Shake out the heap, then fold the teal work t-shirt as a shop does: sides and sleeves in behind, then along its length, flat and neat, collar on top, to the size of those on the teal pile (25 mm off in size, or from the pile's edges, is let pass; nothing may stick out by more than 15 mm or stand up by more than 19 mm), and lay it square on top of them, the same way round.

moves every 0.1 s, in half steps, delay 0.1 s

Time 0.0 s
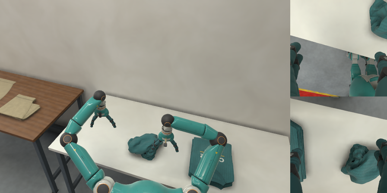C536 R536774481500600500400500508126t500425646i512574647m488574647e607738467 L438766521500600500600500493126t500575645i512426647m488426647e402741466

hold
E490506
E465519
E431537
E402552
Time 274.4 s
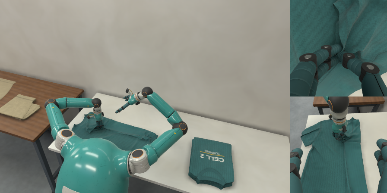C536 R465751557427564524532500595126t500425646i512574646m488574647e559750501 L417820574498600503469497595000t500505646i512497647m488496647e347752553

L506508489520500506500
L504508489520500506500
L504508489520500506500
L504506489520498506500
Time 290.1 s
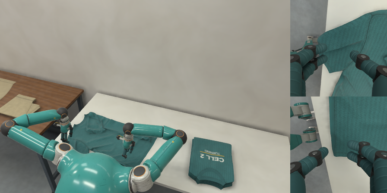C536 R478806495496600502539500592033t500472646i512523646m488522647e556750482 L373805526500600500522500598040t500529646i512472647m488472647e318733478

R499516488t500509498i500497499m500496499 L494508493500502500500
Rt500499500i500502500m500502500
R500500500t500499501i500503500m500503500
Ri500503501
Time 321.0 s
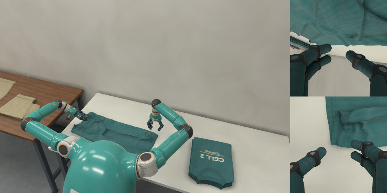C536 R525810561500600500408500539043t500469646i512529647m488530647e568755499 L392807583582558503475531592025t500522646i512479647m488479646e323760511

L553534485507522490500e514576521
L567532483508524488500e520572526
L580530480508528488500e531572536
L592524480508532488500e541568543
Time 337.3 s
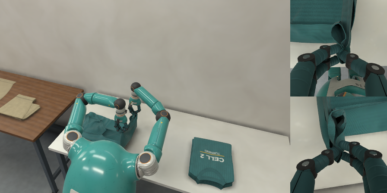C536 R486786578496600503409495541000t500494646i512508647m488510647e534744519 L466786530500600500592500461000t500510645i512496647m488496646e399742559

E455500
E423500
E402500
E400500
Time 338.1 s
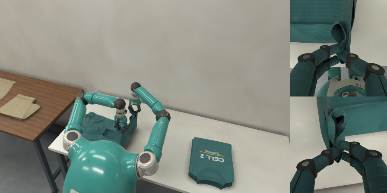C536 R486786578496600503409495541000t500494646i512508647m488510647e534744519 L467786530500600500592500461000t500510645i512496647m488496646e399742559

hold
hold
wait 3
B500503500
B500508500
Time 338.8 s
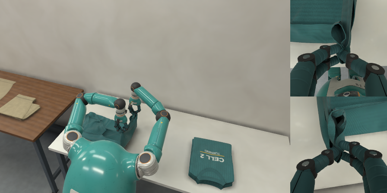C536 R486786578496600503409495541000t500494646i512508647m488510647e534744519 L467786530500600500592500461000t500510645i512496647m488496646e399742559

B500514500
B501519500
B501523500
B501527500
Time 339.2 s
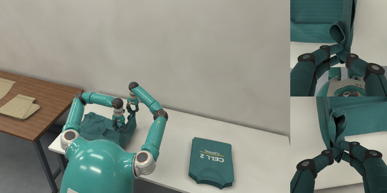C536 R481786580495600503409495541000t500494646i512508647m488510647e529744520 L462786532500600500592500461000t500510645i512496647m488496646e394742561

B501530500
B501533500
B501535500
B501536500
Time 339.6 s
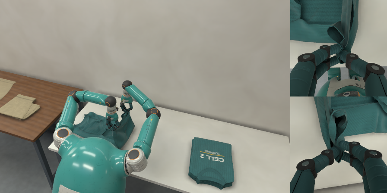C536 R469786584495600503409495541000t500494646i512508647m488510647e517744525 L450786536500600500592500461000t500510645i512496647m488496646e382742566

B501536500
B501536500
B501536500
B501535500
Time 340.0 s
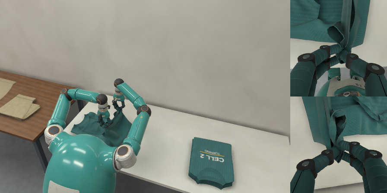C536 R454786590496600503409495541000t500494646i512508647m488510647e502744530 L435786542500600500592500461000t500510645i512496647m488496646e368742571

B501532500
L500500500 B501529500
B500525500
B500521500
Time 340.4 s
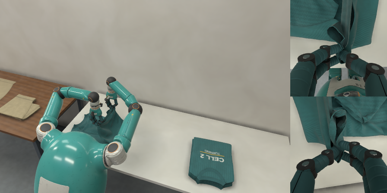C536 R440786595496600503409495541000t500494646i512508647m488510647e489744535 L421786547500600500592500461000t500510645i512496647m488496646e354742576

B500517500
B501513500
B501508500
hold
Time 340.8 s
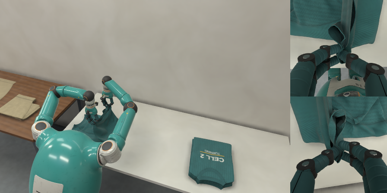C536 R433786597496600503409495541000t500494646i512508647m488510647e482744538 L414786549500600500592500461000t500510645i512496647m488496646e347742579

hold
hold
hold
hold
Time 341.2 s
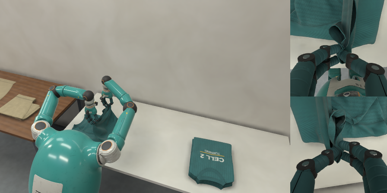C536 R433786597496600503409495541000t500494646i512508647m488510647e481744538 L413786549500600500592500461000t500510645i512496647m488496646e346742579

hold
hold
R502500500 L502500498
R504500498 L504500498 B500502500
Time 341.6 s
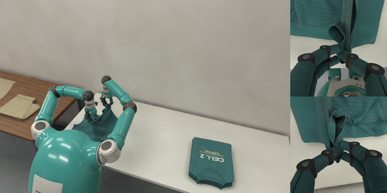C536 R433786598496600503409495541000t500494646i512508647m488510647e481744538 L413786550500600500592500461000t500510645i512496647m488496646e346742579

R508500497 L508500497 B500504500
R508500497 L508500499 B500505500
R510500497 L510500497 B500505500
R514500495 L512500495 B500506500
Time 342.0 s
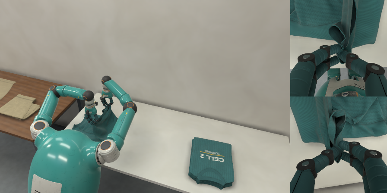C536 R433786598496600503409495541000t500494646i512508647m488510647e481744538 L413786550500600500592500461000t500510645i512496647m488496646e346742579

R516500495 L516500495 B500507500
R514500495 L516498495 B500508500
R516500495 L516498495 B500509500
R518500495 L518500495 B500510500
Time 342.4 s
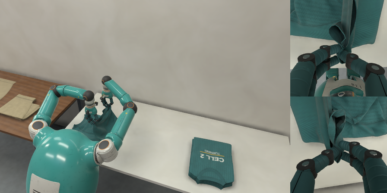C536 R433786597496600503409495541000t500494646i512508647m488510647e481744538 L414786549500600500592500461000t500510645i512496647m488496646e347742580

R520500495 L520502495 B500510500
R520500495 L520500495 B500510500
R519500493 L519500493 B500511501
R519498493 L519500493 B500511501
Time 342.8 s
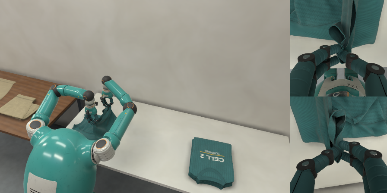C536 R433786598495600503409495541000t500494646i512508647m488510647e481745538 L414786550500600500592500461000t500510645i512496647m488496646e347742581

R520500493 L520500493 B500510500
R520500493 L520500495 B500510500
R522500494 L520500495 B500510500
R518500495 L518500495 B500510500
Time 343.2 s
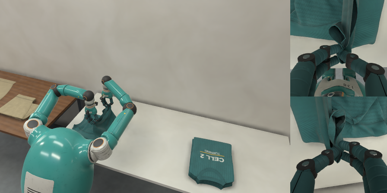C536 R433786598495600503409495541000t500494646i512508647m488510647e480745538 L414786550500600500592500461000t500510645i512496647m488496646e348742582

R516500495 L516500493 B500509500
R516500495 L516500493 B500509500
R516500495 L516498495 B500508500
R514500495 L514500497 B500507500
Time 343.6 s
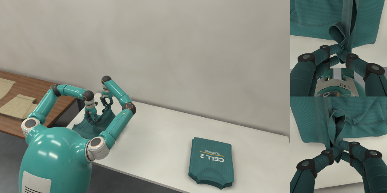C536 R433786598495600503409495541000t500494646i512508647m488510647e480746538 L413786550500600500592500461000t500510645i512496647m488496646e347741582

R512500497 L512500497 B500506500
R510500497 L510500497 B500505500
R506500498 L506500498 B500504500
R504500498 L504500498
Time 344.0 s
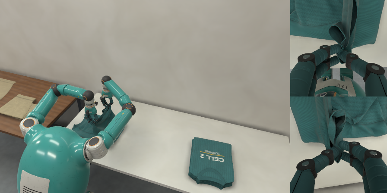C536 R432786598495600503409495541000t500494646i512508647m488510647e479746537 L413786550500600500592500461000t500510645i512496647m488496646e347741582

L504500498 B500501500
hold
R502500500
hold
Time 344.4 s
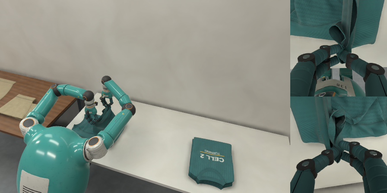C536 R433786598495600502409495541000t500494646i512508647m488510647e479746537 L413786550500600500592500461000t500510645i512496647m488496646e348741582

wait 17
R502500500
R504500498 L502500498 B500500502
R508500495500502500500 L506500498500502500500 B500500504
R510500495 L508500497 B500500505
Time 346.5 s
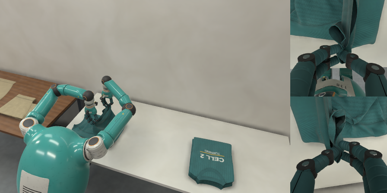C536 R433786598495600502409495541000t500494646i512508647m488510647e479746537 L413786549500600500592500461000t500510645i512496647m488496646e347741582

R512500495500502500500 L508500497500502500500 B500500507
R514500493500504500500 L510500495500504500500 B500500509
R518500491500504500500 L510500493500504500500 B500500510
R522500491500504500500 L512500493500504500500 B500500511
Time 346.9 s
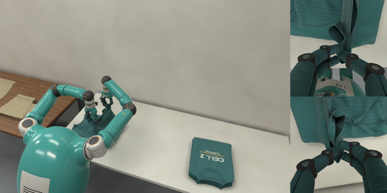C536 R432786598495600503409495541000t500494646i512508647m488510647e480746538 L413786550500600500592500461000t500510645i512496647m488496646e347741581

R524500489500506500500 L516500493500506500500 B500500512
R526500489500506500500 L516500493500506500500 B500500514
R528500487500506500500 L518500492500506500500 B500500516
R530500486500508500500 L518500490500508500500 B500500517
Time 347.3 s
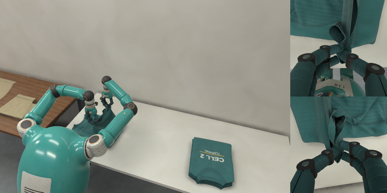C536 R433786598495600503409494541000t500494646i512508647m488510647e482747539 L413786550500600500592500461000t500510645i512496647m488496646e346741579

R532500484500508500500 L520500490500508500500 B500500517
R534500484498506500500 L522500488500508500500 B500500519
R536500483498508500500 L522498489500508500500 B500500520
R537500483500508500500 L522500489500508500500 B500500521
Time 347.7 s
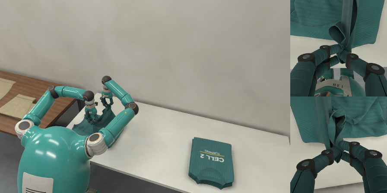C536 R433786598495600502409495541000t500494646i512508647m488510647e484747541 L413786549500600500592500460000t500510645i512496647m488496646e345741576

R539500482500508500500 L525500489500508500500 B500500522
R539500481500510500500e530494476 L527500488500508498500 B500500522
R540500481500510498500e533490471 L525500486500508498500 B500500523
R542498480500508500500e533496471 L526500487500510500500 B500500523
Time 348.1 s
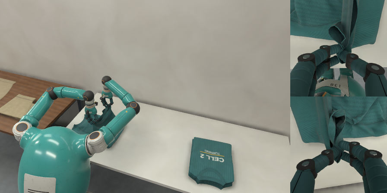C536 R433786598495600502409495542000t500494646i512508647m488510647e486747543 L413787550500600500592500461000t500510645i512496647m488496646e344741573

R543500479500508500500 L526498487500510500500 B500500524
R543502480500510500500 L528500488500510500500 B500500524
R542500480500510500500 L529500486500510500500 B500500525
R542500479498510500500 L527500487500510500500 B500500525
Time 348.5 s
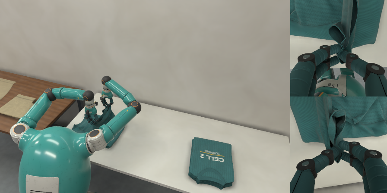C536 R433786598495600503409494541000t500494646i512508647m488510647e488747545 L413786550500600500592500461000t500510645i512496647m488496646e342741568

R543500480498510500500 L527500485500510500500 B500500524
R544500479500510500500 L528500486500510500500 B500500524
R544500480500510500500 L528500486500508500500 B500500524
R542498480500510500500 L526500486500508500500 B500500524
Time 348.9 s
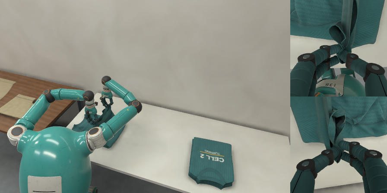C536 R433786598495600502409495541000t500494646i512508647m488509647e489747547 L413786550500600500592500461000t500510645i512496647m488496646e341740564

R541500480500510500500 L526500489500510500500 B500500524
R539500480500508500500 L524500488500510500500 B500500523
R540500481500508500500 L525500487500508500500 B500500522
R539500484499508497500 L525500487501508498500 B500500521
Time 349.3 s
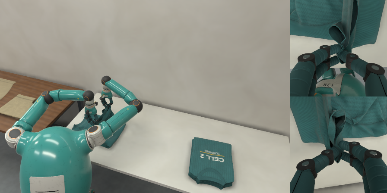C536 R432786598495600503409494541000t500494646i512508647m488509647e490746548 L413786550499600500592501461000t500510645i512496647m488496646e340740559

R538500484499508497500 L523500489501508498500 B500500521
R534500483500508500500 L521500491500508500500 B500500520
R532500485500508500500 L521500489500508500500 B500500518
R532500485500506500500 L520498489500508500500 B500500517
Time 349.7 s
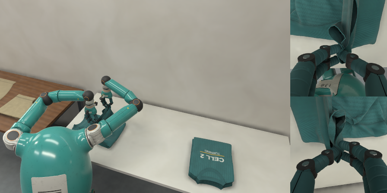C536 R432786598495600502409495541000t500494646i512508647m488509647e491745548 L413786550500600500592500461000t500510645i512496647m488496646e340740555

R530500487500506500500 L519498491500506500500 B500500517
R525500487500506500500 L516500494500506500500 B500500516
R523500488500506500500 L514502493500506500500 B500500514
R522500491500506500500 L514500493500504500500 B500500512
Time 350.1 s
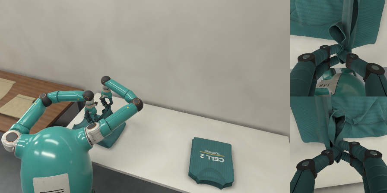C536 R432786598495600503409495541000t500494646i512508647m488509647e491744549 L413786550500600500592500461000t500510645i512496647m488496646e339740552

R520500492 L514500494500504500500 B500500511
R517500493500504500500 L512500495500504500500 B500500509
R514500494 L509500496 B500500508
R511500497500502500500 L506500496500502500500 B500500507
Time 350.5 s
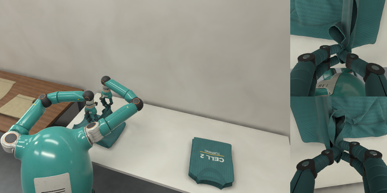C536 R432786598495600503409495541000t500494646i512508647m488509647e491743548 L413786550500600500592500461000t500510645i512496647m488496646e339740550

R508500497 L505500498 B500500505
R505500498500502500500 L503500499500502500500 B500500503
hold
R501500498
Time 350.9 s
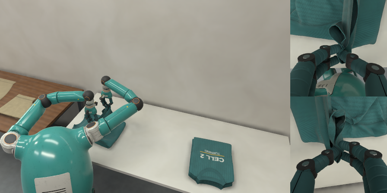C536 R432786598495600503409495541000t500494646i512508647m488509647e491742548 L413786550500600500592500461000t500510645i512496647m488496646e339740549

hold
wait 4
R491506504499500497500 L491506504499500497500
R481512510498500495500 L481512510498500495500
R470518518497500494500 L468518517497500494500
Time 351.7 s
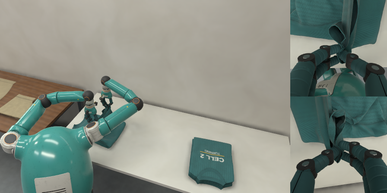C536 R432787598496600502409495541000t500494646i512508647m488509647e491742549 L412787550500600500592500461000t500510645i512496647m488496646e338740549

R462522520496500491500 L460524520496500491500
R459526521494500490500 L457526520496502491500
R459526521494502490500 L456528522496502491500
R459528521497502489500 L456528522496500491500
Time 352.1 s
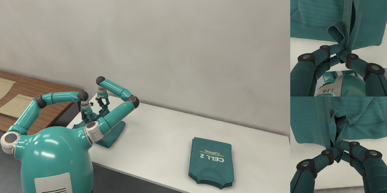C536 R424791602502600499409503541000t500494646i512508647m488509647e483747559 L405792554506600497592493461000t500510645i512496647m488496646e327745553

R462528520497500489500 L459528521496500491500
R462528520496500491500 L460530520496500491500
R462528520496500491500 L460530520496502491500
R462532520496500491500e449504532 L460530520496502491500
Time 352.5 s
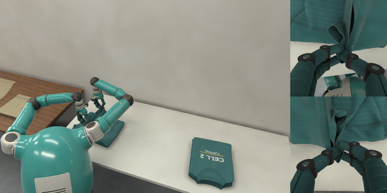C536 R416797606510599495410511541000t500494646i512508647m488509647e473751569 L396798558514599494591485461000t500510645i512496647m488496646e314752555

R460532520496500491500e449494527 L460532520496500491500
R463530519498500492500 L460534520496500491500
R463532519498500492500 L462534520496502491500
R463534519498500492500 L463534519496502491500
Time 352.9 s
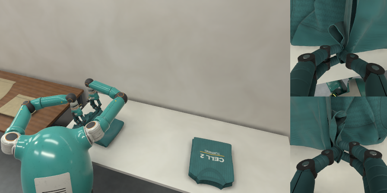C536 R408804610517598492411519541000t500494646i512508647m488509647e462752575 L387805563520597491589478461000t500510645i512496646m488496646e303760555

R463534519498500492500e446506521 L463534519498500492500
R463534519496500491500e446498517 L463536519498500492500
R463532519496500491500e441506516 L463536519496502491500
R463532519496500491500e437516516 L463536519496502491500
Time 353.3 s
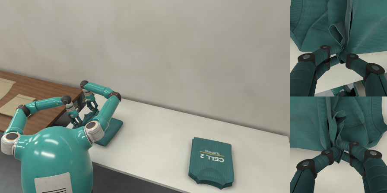C536 R400812614524597489412526540000t500494646i512508647m488509647e449754580 L379813567527596488587471461000t500510645i512496646m488496646e293767552

R466532518496500491500 L463534519496500491500
R470526514497500494500 L472528514495500493500
R479520509498500495500 L479518509498500495500
R490510506 L490510506499500497500
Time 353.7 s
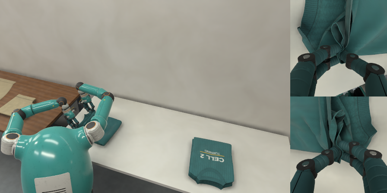C536 R393818618530594486414533539000t500494646i512508647m488509647e437757583 L372820570533593485585464461000t500510645i512496646m488496646e285774549

hold
R500500500
hold
hold
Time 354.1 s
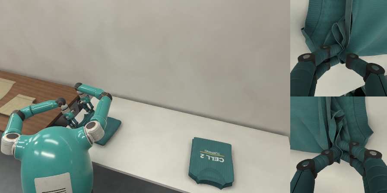C536 R391819619531594486415534539000t500494646i512508647m488509647e434758583 L371821571534593484584462462000t500510645i512496646m488496646e284775549

E494499
E472496
E439492
E407487
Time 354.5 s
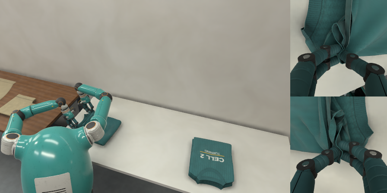C536 R391819619531594486415534539000t500494646i512508647m488509647e434758583 L371821571534593484584463461000t500510645i512496646m488496646e284775549

E387484
E385484
E401486
E433490
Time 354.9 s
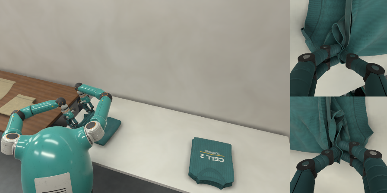C536 R391819619531594486415534539000t500494646i512508647m488509647e434758583 L371821571534593484584463461000t500510645i512496646m488496646e284775549

hold
hold
hold
hold
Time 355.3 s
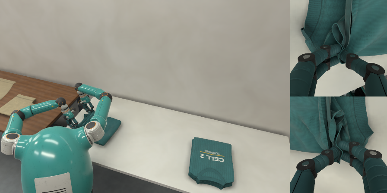C536 R391819619531594486415534539000t500494646i512508647m488509647e434758583 L371821571534593484584463461000t500510645i512496646m488496646e284775549

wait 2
R498500500500500498500 L498502500500500498500
R498502500501498496500 L498502500499500494500
R496504501503498493500 L496504501496500493500
R496504501502500491500e478490503 L494506501496500491500
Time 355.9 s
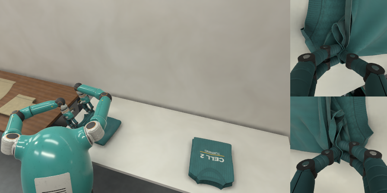C536 R391820619533593487415536539000t500494646i512508647m488509647e433758583 L371821571537592484583460462000t500510645i512496646m488496646e283776548

R496506501504500489500 L495508503496500491500
R494504501504498489500e476492501 L495508503496500491500
R496506501504498489500 L497506503496500489500
R496504501504498489500 L496506501496500489500
